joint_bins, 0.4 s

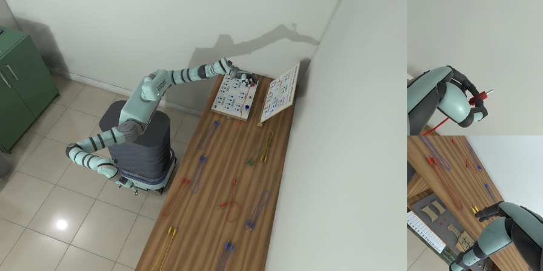R joints -62 56 99 122 132 -89 15, 244 -552 191, -1 -15 -99, 100 -1 -1, 81, tips 13 -10 103, 18 89 104, 3 90 105. L joints 126 39 -37 58 65 -73 135, 714 45 578, 59 -80 -9, -80 -60 0, 2, tips 16 -28 91, 16 -47 93, 5 -38 53. Torso joints 118. Base. Camera 730 -1019 1615, -13 55 -83, 95 31 6

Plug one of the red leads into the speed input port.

128 128 129 129 128 128 128 255 128 128 128 128 128 128 128 128 128 127 121 118 136 105 110 164 0 127 127 126 128 129 127 128 128 128 128 128 128 128
